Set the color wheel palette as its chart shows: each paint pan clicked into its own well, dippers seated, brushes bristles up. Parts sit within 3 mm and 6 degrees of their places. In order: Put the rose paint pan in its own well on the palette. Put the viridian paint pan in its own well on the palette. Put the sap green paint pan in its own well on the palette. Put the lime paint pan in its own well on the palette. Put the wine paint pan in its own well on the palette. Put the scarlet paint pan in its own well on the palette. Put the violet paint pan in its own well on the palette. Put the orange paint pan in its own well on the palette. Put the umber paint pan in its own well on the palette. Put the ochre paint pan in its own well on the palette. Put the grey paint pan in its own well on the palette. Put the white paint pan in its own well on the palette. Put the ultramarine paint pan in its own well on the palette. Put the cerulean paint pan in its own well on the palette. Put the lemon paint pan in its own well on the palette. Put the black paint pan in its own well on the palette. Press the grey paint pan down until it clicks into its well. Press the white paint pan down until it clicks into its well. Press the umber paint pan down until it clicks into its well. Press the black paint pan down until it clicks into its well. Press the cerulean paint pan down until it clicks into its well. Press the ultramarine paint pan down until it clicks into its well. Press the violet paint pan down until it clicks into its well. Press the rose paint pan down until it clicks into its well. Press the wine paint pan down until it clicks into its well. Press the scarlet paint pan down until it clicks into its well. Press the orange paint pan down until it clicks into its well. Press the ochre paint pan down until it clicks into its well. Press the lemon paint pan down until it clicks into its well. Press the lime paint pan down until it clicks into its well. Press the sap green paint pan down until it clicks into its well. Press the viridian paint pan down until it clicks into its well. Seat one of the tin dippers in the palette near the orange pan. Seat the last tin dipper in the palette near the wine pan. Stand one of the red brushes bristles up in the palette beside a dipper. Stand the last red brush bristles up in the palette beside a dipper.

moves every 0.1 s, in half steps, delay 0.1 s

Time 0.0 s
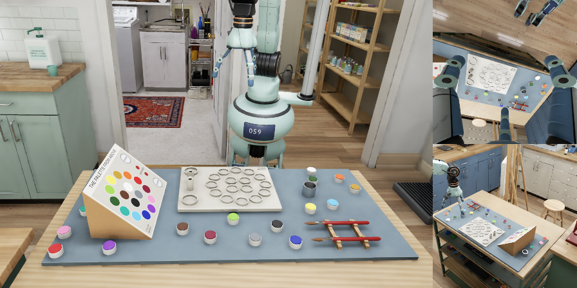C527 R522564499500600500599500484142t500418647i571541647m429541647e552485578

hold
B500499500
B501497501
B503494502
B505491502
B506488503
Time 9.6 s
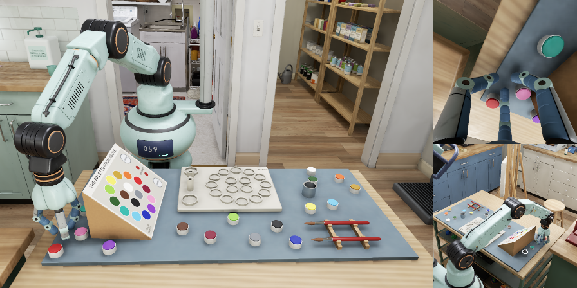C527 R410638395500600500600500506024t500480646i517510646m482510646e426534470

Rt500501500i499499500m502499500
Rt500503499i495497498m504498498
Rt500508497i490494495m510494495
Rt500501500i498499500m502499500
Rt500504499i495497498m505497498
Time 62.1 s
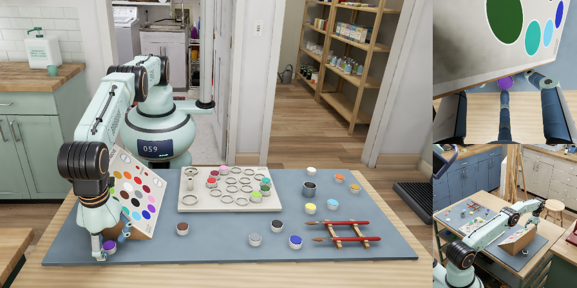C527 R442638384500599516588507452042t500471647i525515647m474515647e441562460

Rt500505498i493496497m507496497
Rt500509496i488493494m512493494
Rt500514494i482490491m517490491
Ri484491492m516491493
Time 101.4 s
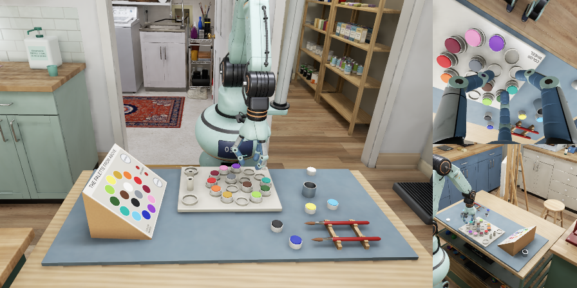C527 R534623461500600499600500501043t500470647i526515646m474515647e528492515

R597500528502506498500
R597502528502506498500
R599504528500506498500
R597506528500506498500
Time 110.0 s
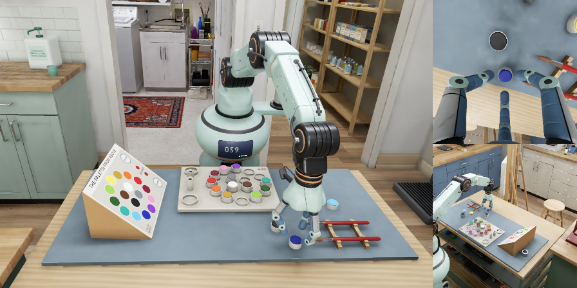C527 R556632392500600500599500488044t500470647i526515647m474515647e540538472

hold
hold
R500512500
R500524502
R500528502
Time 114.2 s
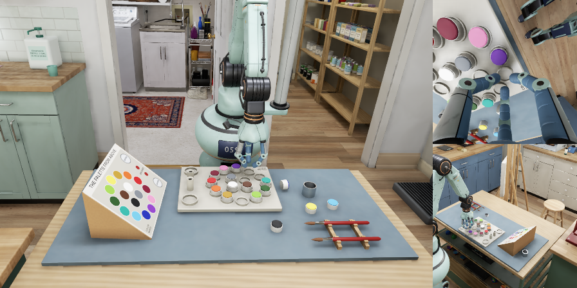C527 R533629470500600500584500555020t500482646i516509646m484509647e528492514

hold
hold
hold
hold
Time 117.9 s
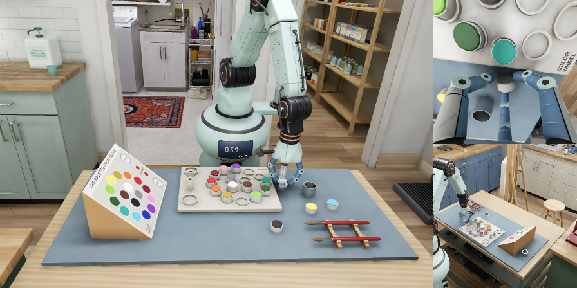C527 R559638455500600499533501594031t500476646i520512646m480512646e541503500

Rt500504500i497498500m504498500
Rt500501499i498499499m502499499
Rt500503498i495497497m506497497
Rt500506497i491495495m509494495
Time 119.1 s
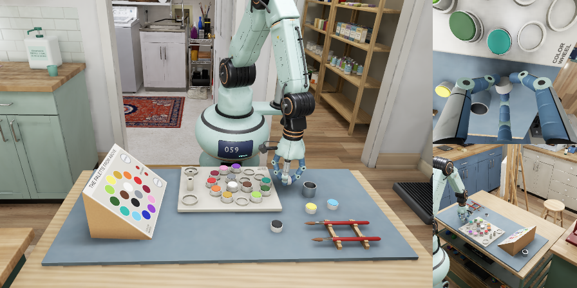C527 R562636458500600499534501594021t500482645i517508645m482510646e542501502

R518510513
R509508505t500503499i493500498m508496497
Rt500501499i498499499m503499499
R500502500t500499500i501500500m499500500
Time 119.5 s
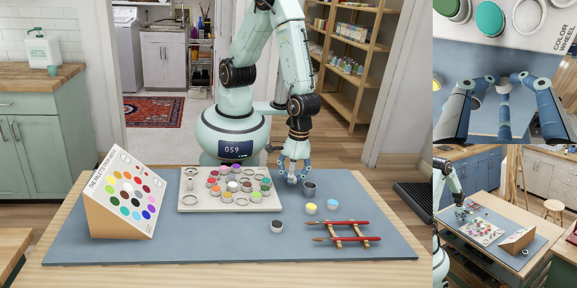C527 R566638460499600499533501594021t500482645i516509645m482510646e545502502

Rt500497500i503501500m498501500
Rt500495500i505503500m496502499
Rt500491501i507505501m494504500
Rm495503500
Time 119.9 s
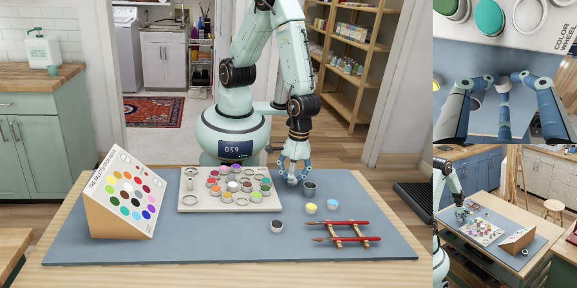C527 R567638460500600499534501594025t500480645i518509645m480511646e545502502

Rt500495501
R500498500i502502501
R500488500t500499500
R500478500t500499500
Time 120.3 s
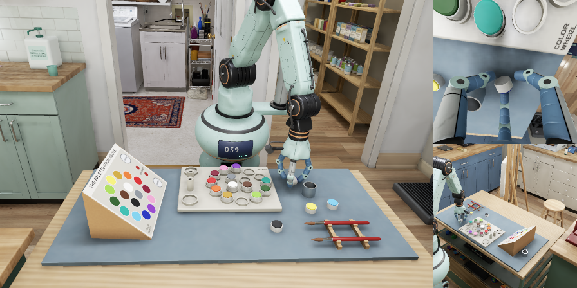C527 R566638460500600499534501594040t500472646i525513646m475514646e544502502

R502470500
R506468501t500505501i494497500m504498501
R518476505t500511501i489494500m510495501
R527486506t500512500i489494500
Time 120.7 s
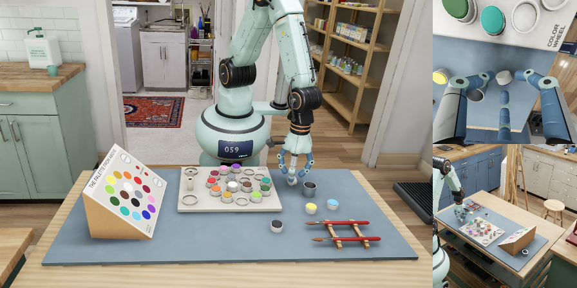C527 R567632460500600499534501594040t500472647i524514647m475514646e543499506

R529494506t500513500i489494500m511494500
R526498504t500504498i496498498m504498498
R518500503t500507497i492495496m509495496
R510500501t500502499i498499499m503499499
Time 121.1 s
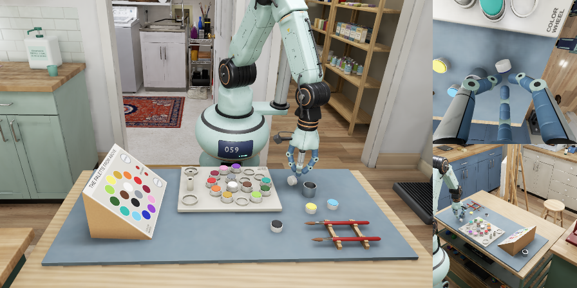C527 R573630462499600499533501594013t500486647i512507647m486508647e545498507

Rt500505499i495497498m505497498
Rt500506498i493496497m507496497
Rt500500502i500500502m500500502
Rt500499501i501501501m499500501
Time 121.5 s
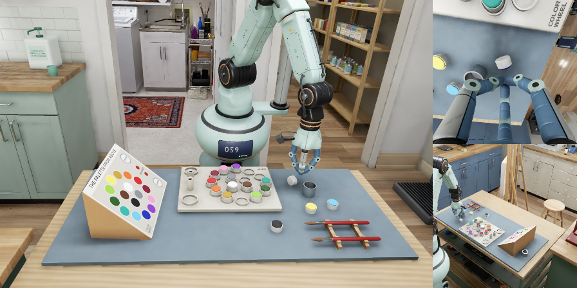C527 R574630462500600499533501594001t500491645i507504644m492505644e546499507

Rt500498502i503502502m498501502
hold
R500502500500498500500
R500508502500484500500
R499514506500468500500
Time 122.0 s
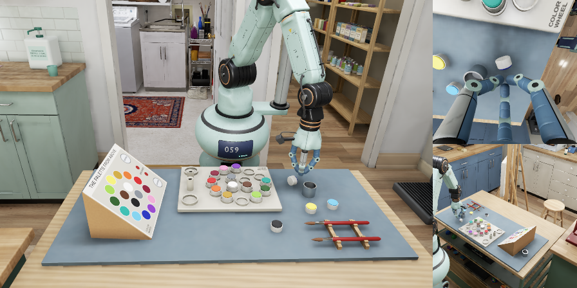C527 R574630462500600499533501594005t500489647i509506646m490505646e546499507

R497518506500462500500
R497522504500464500500
R500524502500478500500
R500520500
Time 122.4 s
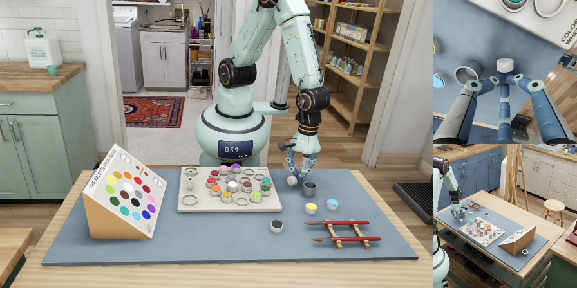C527 R574635463500600499506501600006t500489647i510506646m490505646e547500505

R496510497
R491500495
R489494494
R489490494
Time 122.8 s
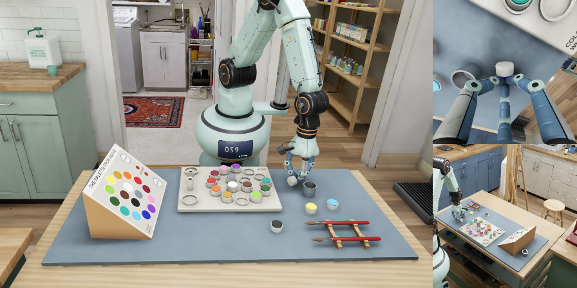C527 R573637462500600499505501600006t500489647i510506646m490505646e547502504

R489488494
R489490494
R487492494
R485494494
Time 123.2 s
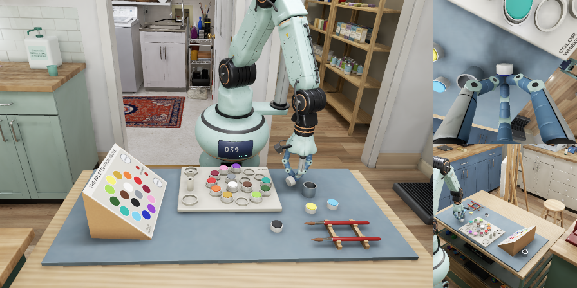C527 R570634461500600499505501600006t500489647i510506646m490505646e545500505

R485496492
R485498492
R485498492
R485498494
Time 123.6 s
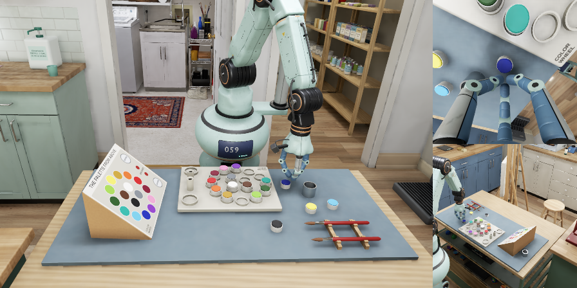C527 R567634459500600500505500600006t500489647i510506646m490505646e543500505

R490488497
R498480498500502500500t500494499i505503500m495503500
R498482498500516500500t500482499i515509500m485509500
R494492497500532500500t500482500i516509500m484509500
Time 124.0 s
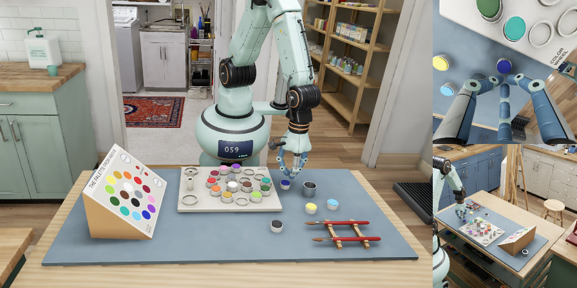C527 R565631459500600499507501600011t500486646i512507646m488507646e542499506

R492498497500538500500
R492500497500540500500
R493502495500540500500
R495506495500538500500
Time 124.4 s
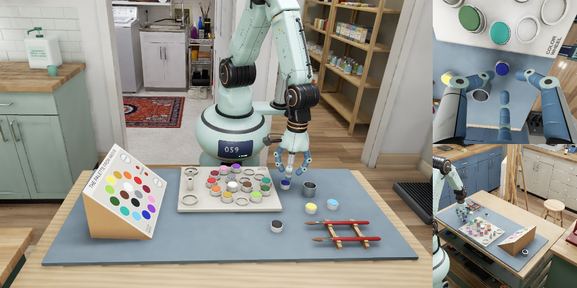C527 R563630458500600499535501593043t500471647i526515646m474515646e541498506

R494512497500538500500
R494514497500536500500
R494508499500522500500
R498502500
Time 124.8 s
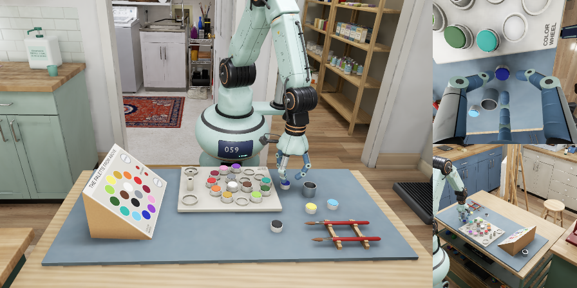C527 R562632457500600500559500580044t500470647i526515646m474515646e541499504

hold
R500500500500500500500
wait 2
R497512495
R493524491
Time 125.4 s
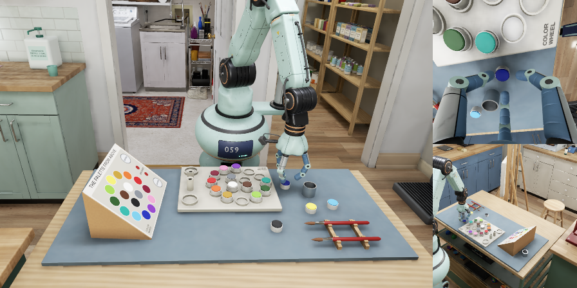C527 R562633457500600500560501580044t500470647i526515646m474515646e541499504

R495526491
R499522496t500506500i495497500m505497500
R500514500t500512500i490494500m510494500
Ri490494500
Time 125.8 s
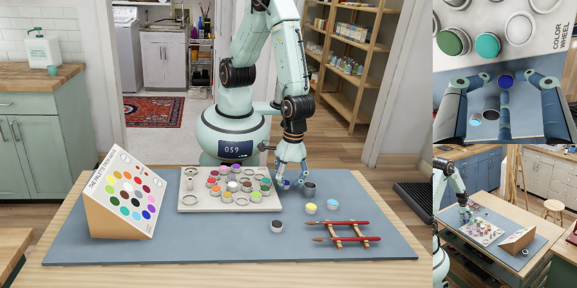C527 R561638456500600500560500580039t500473647i524514646m476514646e542502500

Rt500504499i496498499m505498499
Rt500507496i491495495m509495495
Rt500512494i485491492m515492492
Rt500512494i484491492m515491492
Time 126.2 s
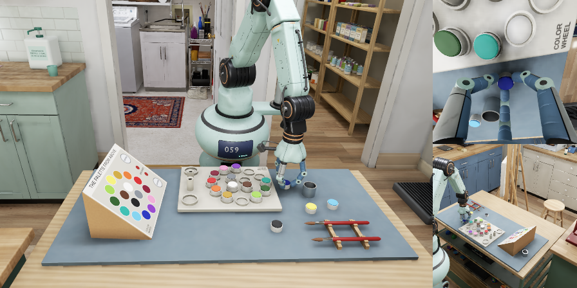C527 R561638456500600500560501580026t500480646i519511646m482511646e542503500

R498498500
R496484501500502500500t500511495
R491466505500506500500
R469450516500514500500
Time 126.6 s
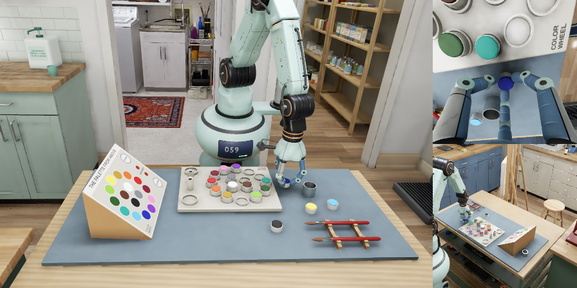C527 R560636456500600500561501579025t500481646i519511646m482510646e541502501

R448442527500520500500
R428450536500524500500
R417466543502526500500
R415490544502526500500
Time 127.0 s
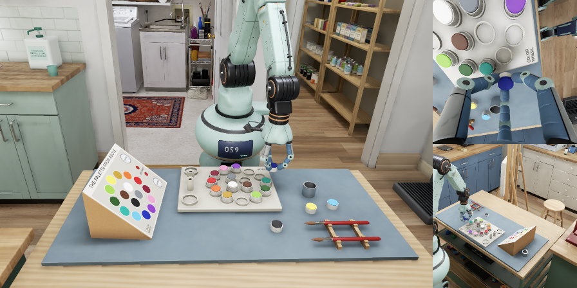C527 R550626461500600499571501570025t500481646i519511646m482510646e534494512

R420508539500524500500
R443522528500518502500
R472528514502512502500
R491522505
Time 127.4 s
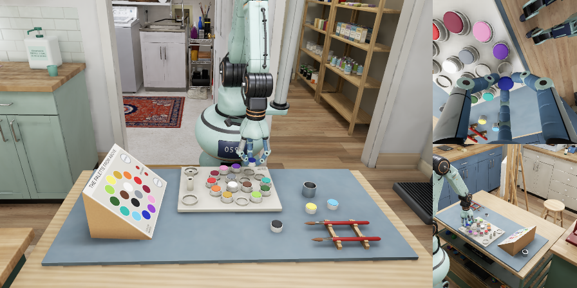C527 R534626469500600499582500557025t500481646i519511646m482510646e528491517

R498508500500502500500
hold
R500500500
hold
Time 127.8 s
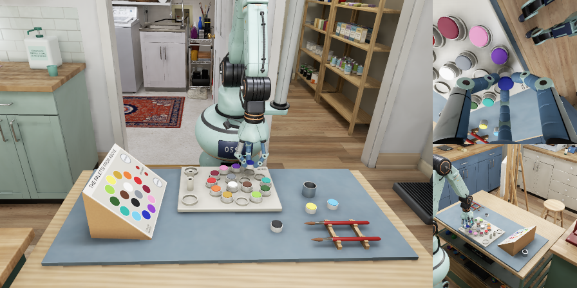C527 R533629470500600500584500555025t500481646i519511646m482510646e528492515

hold
R500512500
R500524500
R500524500
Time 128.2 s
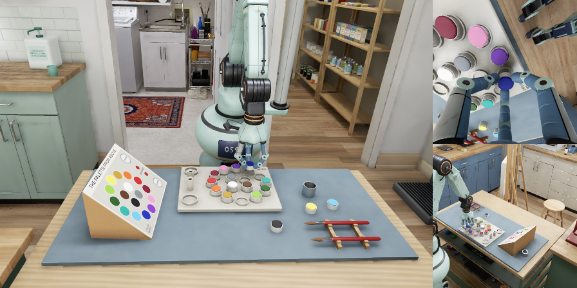C527 R533631470500600500584500555025t500481646i519511646m482510646e528492514

R500516500
R500510500
Rt500508497i488493495m511494495
R500502500t500503499i496498498m504498498
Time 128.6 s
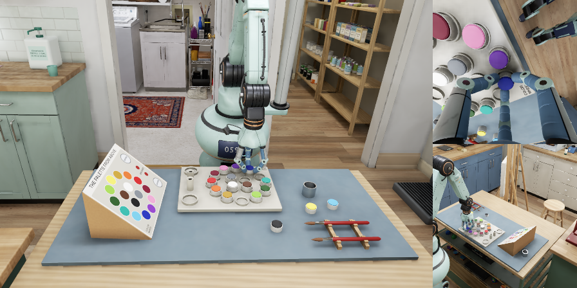C527 R533634470500600500584500555025t500481646i519511646m482510646e528494510

Rt500499500i501501500m499501500
Rt500497500i503502500m497502500
Rt500495500i504502500m496502500
Ri503502500
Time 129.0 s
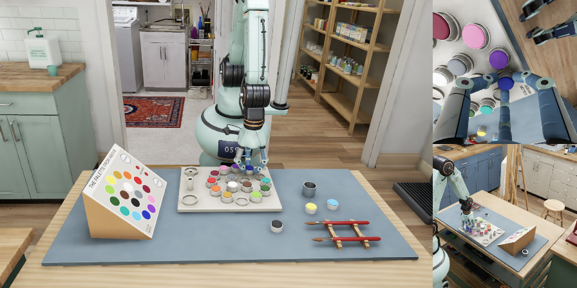C527 R533634470500600500584500555030t500478646i521512646m480512646e528494510

Rt500496500i502501500
Rt500497500m498501500
hold
hold
Ri501501501m499501501
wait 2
R502482498t500497501i502501500m498501500
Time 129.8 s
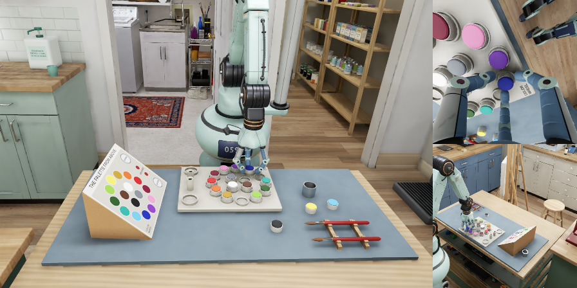C527 R533634470500600500584500555039t500473646i524514646m476514646e528494510

R509464495m498502500
R531454480m498501500
R556458464t500499500
R576472448
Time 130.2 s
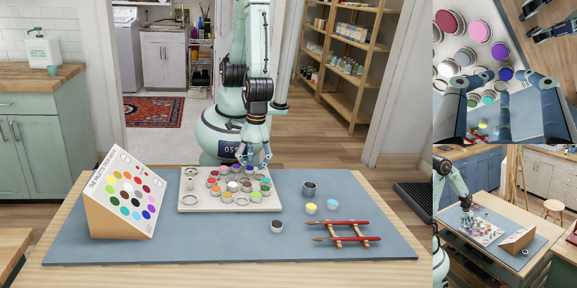C527 R534629469500600500584500555043t500470647i526515647m474515647e529492514

R587486442
R589496440
R591502442
R589506442
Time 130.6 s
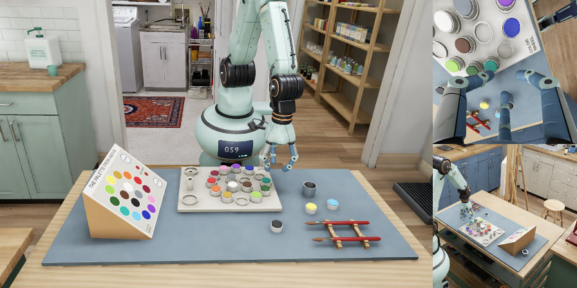C527 R554624456499600500584501555044t500470647i526515647m474515647e536495510

R589506440
R589510442
R589514442
R585518443
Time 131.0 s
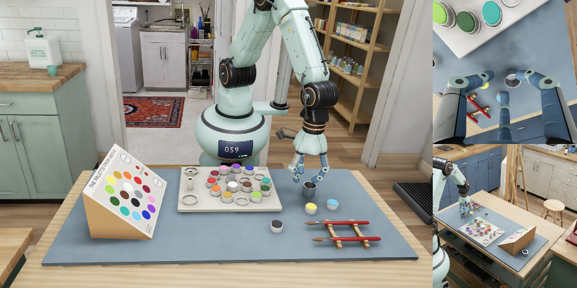C527 R571625445499600500584500555044t500470647i526515647m474515647e545503500

R578520449
R556526464
R529528480
R511518492
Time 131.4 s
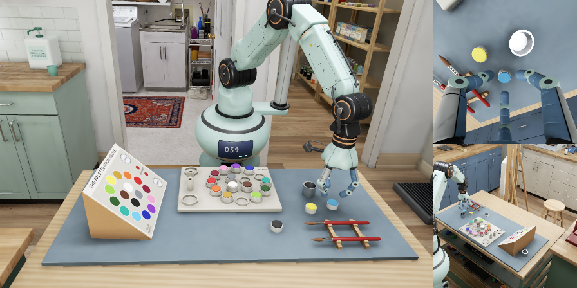C527 R589629433499600500584500555044t500470647i526515647m474515647e555514492

R502506498
hold
R500502500
hold
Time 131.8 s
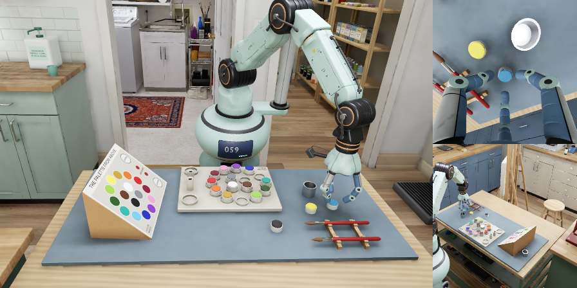C527 R592632432500600500584500555044t500470647i526515647m474515647e556517491

hold
R498512500
R498524500
R500528500
R500522500t500507500i495497500m505497500
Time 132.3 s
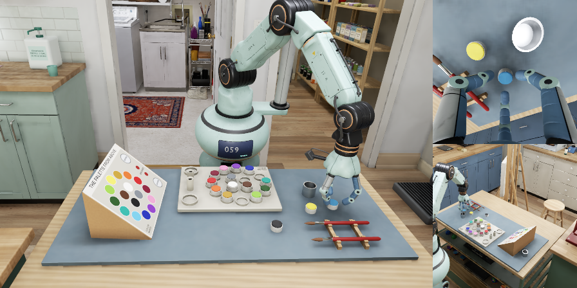C527 R591635432500600500584500555044t500470647i526515647m474515647e556518490

R500514502t500503499i498499499m502499499
Rt500506498i492495497m508496497
Rt500505500i496497500m504498500
Rt500503501i497498501m507496501
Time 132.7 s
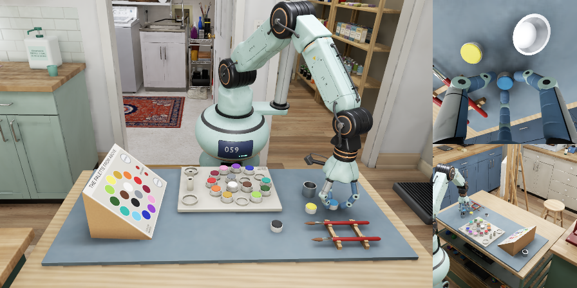C527 R591638432500600500584500555035t500474646i522513646m477513646e557520489

Rt500503501i498499501m501499501
Rt500499500i496498500
R500498500t500503499i497499499m503498499
R498484502t500506498i493496497m508495497
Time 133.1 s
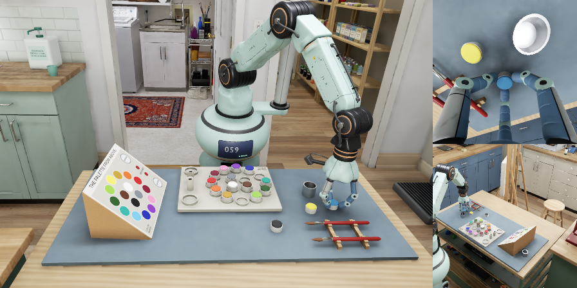C527 R592638432500600500584500555029t500478647i519511647m480511647e557519489

R489466507t500510496i490494495m513493495
R467450520i489494495m513493494
R445442534
R425452546m511494495
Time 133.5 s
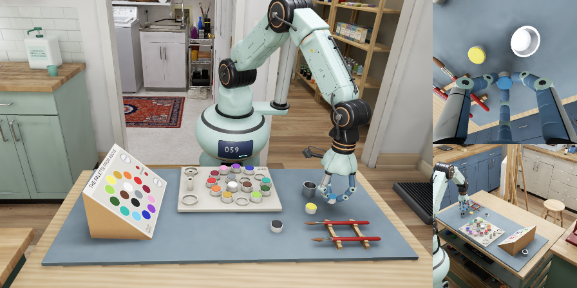C527 R588632434500600500584500555026t500479646i518510646m482510646e554514492

R416468553t500509496i488494494m512493494
R409480556t500510496i487493493m514492493
R409490558t500511495i485492492m515491492
R411498558t500510496i487493494m514492493
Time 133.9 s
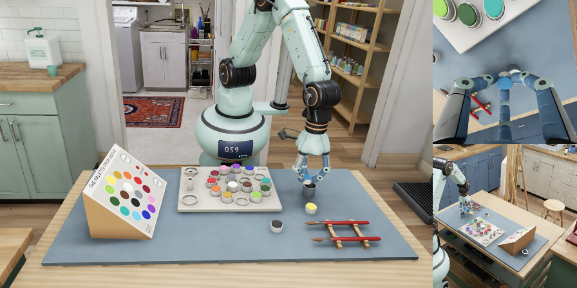C527 R570624445500600499584500555025t500479646i518510646m482510646e543501503

R411504556t500511495i486492493m516491492
R413512554t500512495i485492492
R418518551
R440522536t500511496i487493494m515492493
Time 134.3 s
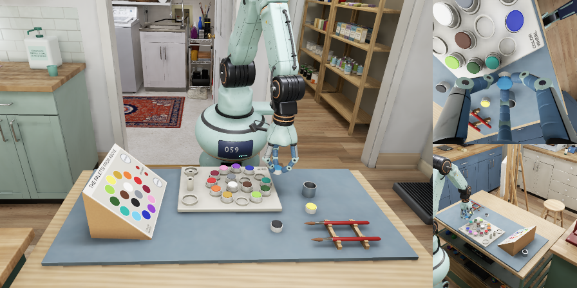C527 R550625457501600499584500555025t500479646i518510646m482510646e534495510

R465522521t500512495i485492492m516491491
R484516510t500510496i488493494m514492493
R495508503t500508497i490494496m512494495
hold
